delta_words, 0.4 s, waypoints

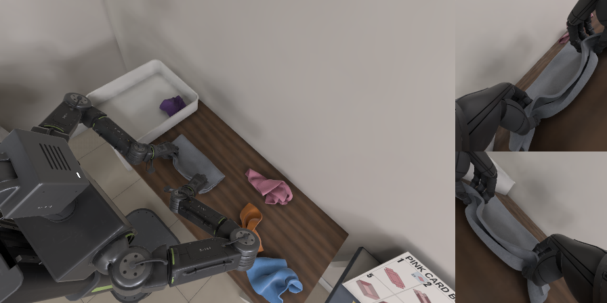R -6 1006 348, 14 96 22, 52 -26 81, 7, tips 14 32 103, 17 51 105, 3 52 105, -10 49 103, -23 49 92. L -130 1006 473, 22 96 14, -80 26 -53, 7, tips 15 -33 102, 18 -52 105, 3 -53 104, -11 -50 103, -24 -50 92. Base. Camera 1828, 11 89 45, 99 -13 0

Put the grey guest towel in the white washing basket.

R right 14 up 48 away 13 tipaway 6 tipright 4 close 7t500509497i500494498m500497499r500497499l500500500 L right 12 up 48 away 13 tipaway 4 tipright 6 close 7t499493498i499505498m500501499r500501500l500500500 B500500500
